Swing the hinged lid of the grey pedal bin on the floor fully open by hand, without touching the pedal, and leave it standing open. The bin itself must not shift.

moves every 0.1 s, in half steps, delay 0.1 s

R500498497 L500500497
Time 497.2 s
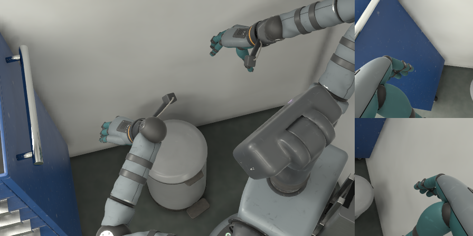C563 R525796445500600500415500552096t515488623i521606624m504606625r487607622l472604602e595707415 L453802388500600500585500448096t515512623i521394624m504394625r487393622l472396602e453768312

R501504498 L501506498
R501520498e499522504 L501518498e502520501
R501536498e500538503 L501534498e500536500
R501544496e499548504 L500544497e500544500
R501542496e500546506 L500542497e500542500
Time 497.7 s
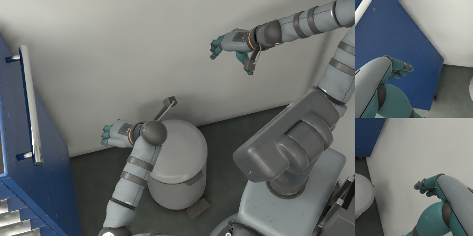C563 R525805445500600499415500552096t515488623i521606624m504606625r487607622l472604602e595714416 L453811388500600500585500448096t515512623i521394624m504394625r487393622l472396602e453774312

R500534497e497536500 L501534496e500538500
R500518497e494520498 L503518497e499524502
Re496506499 L500504497
hold
hold
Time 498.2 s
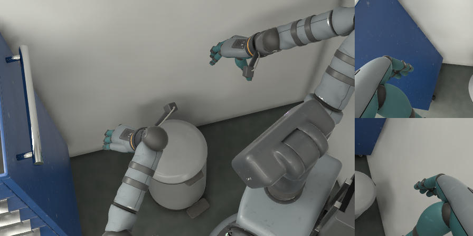C563 R525808445500600500415500552096t515488623i521606624m504606625r487607622l472604602e595719415 L453814388500600500585500448096t515512623i521394624m504394625r487393622l472396602e453780312

hold
R503524484493508502500
R502548467486514507500 L501500498
R499566457480518512500
R499576452477522512500
R497582448475524511500
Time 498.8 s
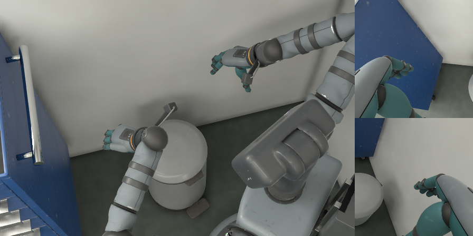C563 R524822436492599485423503563096t515488623i521606624m504606625r487607622l472604602e603737423 L454814388500600500585500448096t515512623i521394624m504394625r487393622l472396602e453780312

R496582446476524513500
R498584446476524513500
R500584448475524511500
R499586449475526511500
R497586451476526513500
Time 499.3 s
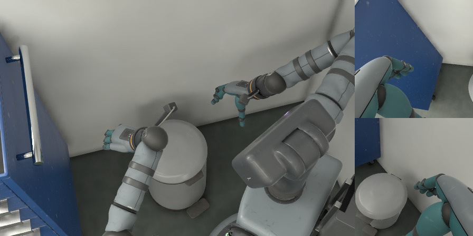C563 R523843423478592468437511576096t515488623i521606624m504606625r487607622l472604602e602758430 L453814388500600500585500448096t515512623i521394624m504394625r487393622l472396602e453780312

R497586451476524513500
R499586449474524512500
R499586452474524512500
R498584453477524512500
R499564465482518509500
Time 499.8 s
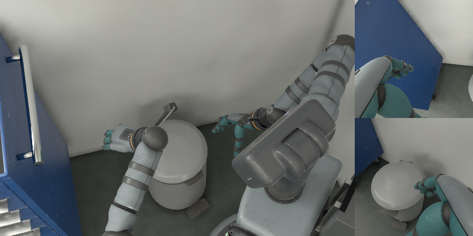C563 R521867409458578454453525585096t515488623i521606624m504606625r487607622l472604602e592779434 L453814388500600500585500448096t515512623i521394624m504394625r487393622l472396602e453780312

R498540475488512505500e500548484
R497532482490510505500e515544476
R499532483492510504500e520544470
R499532483492508504500e523542467
R498544477488512505500e528558448
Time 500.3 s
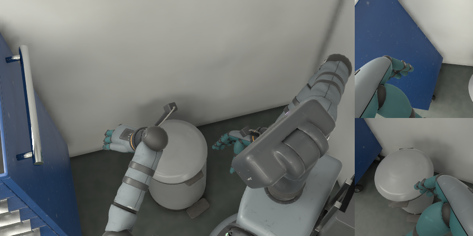C563 R520878403449570451461533586096t515488623i521606624m504606625r487607622l472604602e596792427 L453814388500600500585500448096t515512623i521394624m504394625r487393622l472396602e453780312

R495562469482516509500e536578420
R496572465481520510500e535586394
R496574468481520510500e525584375
R493574471481520510500e508578360
R494574474482520509500
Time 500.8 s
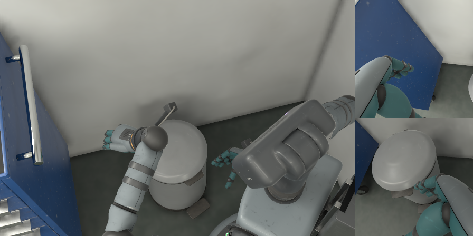C563 R518898394434554448472546584096t515488623i521606624m504606625r487607622l472604602e603814396 L453814388500600500585500448096t515512623i521394624m504394625r487393622l472396602e453780312

R495574475481520507500e458562362
R495572472481520507500e435550395
R491562477485518508500e430538438
R492548485489512507500e438526471
R496526492493506502500e465512491
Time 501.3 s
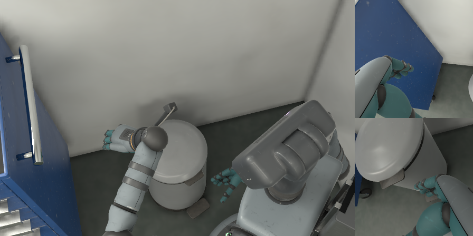C563 R516914388423542452481557580096t515488623i521606624m504606625r487607622l472604602e588827372 L453814388500600500585500448096t515512623i521394624m504394625r487393622l472396602e453780312

hold
hold
R496500502
R467502511
R442504522
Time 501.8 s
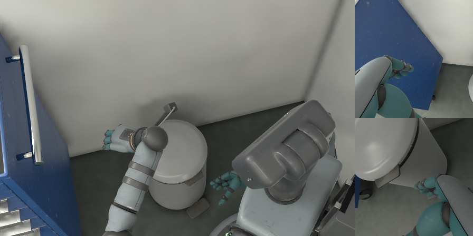C563 R514916388422540452483559579096t515488623i521606624m504606625r487607622l472604602e584828373 L453814388500600500585500448096t515512623i521394624m504394625r487393622l472396602e453780312

R446500520500502500500e465508528
R467496514e486502522
R485482505503502500500e514496517
R496464502e540488515
R500442497500506500500e558480521
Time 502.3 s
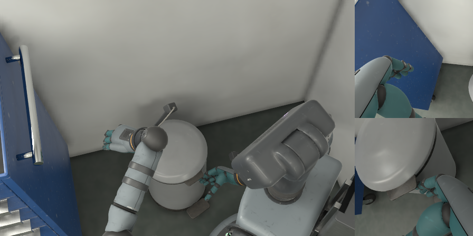C563 R504914392421541454484558580096t515488623i521606624m504606625r487607622l472604602e584828379 L453814388500600500585500448096t515512623i521394624m504394625r487393622l472396602e453780312

R496422499499510502500
R490410502500510500500
R484400510502510501500
R479398516500510503500
R473400522500510503500
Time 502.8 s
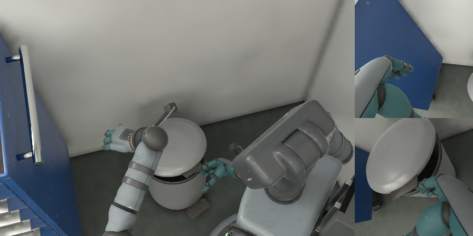C563 R502891394418542461492559581096t515488623i520607624m504606625r487607622l472604602e599820387 L453814388500600500585500448096t515512623i521394624m504394625r487393622l472396602e453780312

R468404531500510503500i501498501
R465408538500510503500e495486549
R460414544500512503500e484490552
R457420550502512501500
R454426558502510501500i502499500
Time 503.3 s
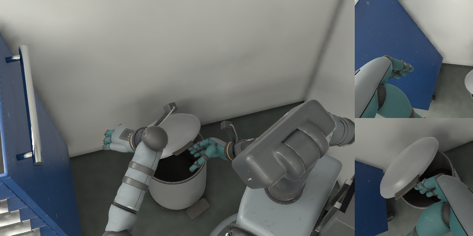C563 R492866404414541471501559581096t515488623i521605624m504606625r487607622l472604602e597817400 L453814388500600500585500448096t515512623i521394624m504394625r487393622l472396602e453780312

R451432561502510501500
R448442564502512501500
R446448570502512501500i501501500e442502540
R443456573500512500500e437498541
R444464576500512500500i500501500e435500534
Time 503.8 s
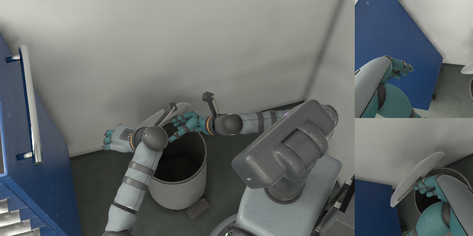C563 R478850423411541480509559581096t515488623i522605625m504606625r487607622l472604602e583817411 L453814388500600500585500448096t515512623i521394624m504394625r487393622l472396602e453780312

R446474570502510501500e437500525
R451480564502510501500i500502499
R462488551500508500500
R469494539500506500500
R477496530502506501500i500503499
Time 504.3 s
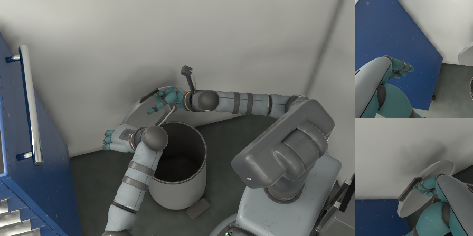C563 R464844442409541488516559579096t515488623i521603625m504606625r487607622l472604602e569817416 L453814388500600500585500448096t515512623i521394624m504394625r487393622l472396602e453780312

R483498520i500503499
R490498512501502498500
R495500506
R499500502500502500500
hold
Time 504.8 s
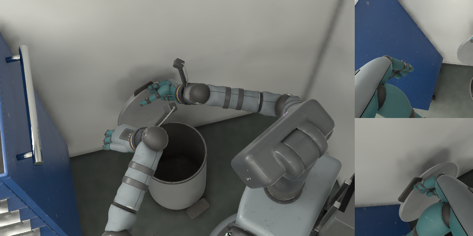C563 R461845446409541490518559579096t515488623i521605625m504606625r487607622l472604602e565817416 L453814388500600500585500448096t515512623i521394624m504394625r487393622l472396602e453780312

R501498498
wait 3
R503498497
R503496497
hold
hold
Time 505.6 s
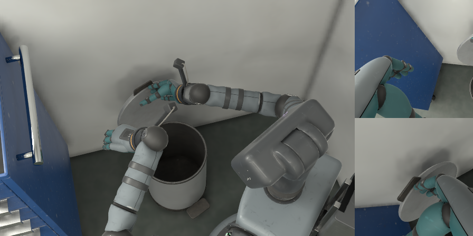C563 R461844445409541491518559579096t515488623i521605625m504606625r487607622l472604602e565817416 L453814388500600500585500448096t515512623i521394624m504394625r487393622l472396602e453780312

hold
R524496481
R548492462e549500497
R571490447e570496494
R582488438e580492486
R582488438e581488482
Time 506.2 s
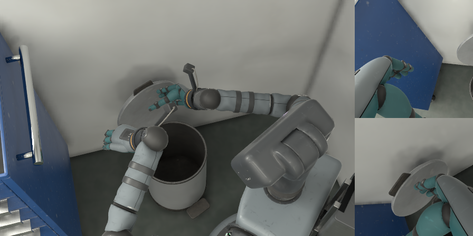C563 R475842435409541491519559579096t515488623i521605625m504606625r487607622l472604602e580816414 L454814388500600500585500448096t515512623i521394624m504394625r487393622l472396602e453780312

R575490443e571494471
R559492455e555502463
R540494468e539500470
R521496481e520498486
hold
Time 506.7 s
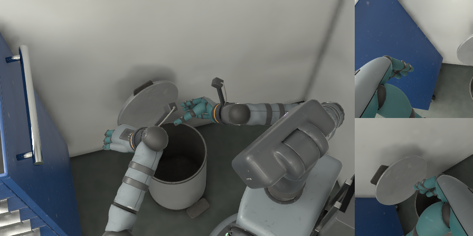C563 R489840425409541491518559579096t515488623i521605625m504606625r487607622l472604602e594815407 L453814388500600500585500448096t515512623i521394624m504394625r487393622l472396602e453780312

hold
hold
hold
hold
hold
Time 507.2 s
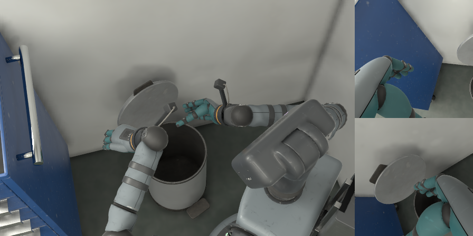C563 R489840425409541491518559579096t515488623i521605625m504606625r487607622l472604602e594815407 L453814388500600500585500448096t515512623i521394624m504394625r487393622l472396602e453780312

hold
hold
hold
hold
hold
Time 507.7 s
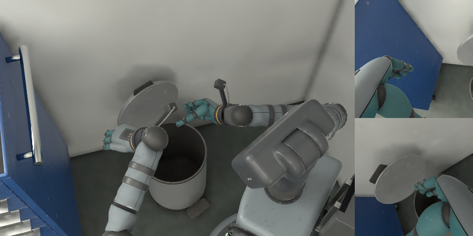C563 R489840425409541491518559579096t515488623i521605625m504606625r487607622l472604602e594815407 L453814388500600500585500448096t515512623i521394624m504394625r487393622l472396602e453780312

done
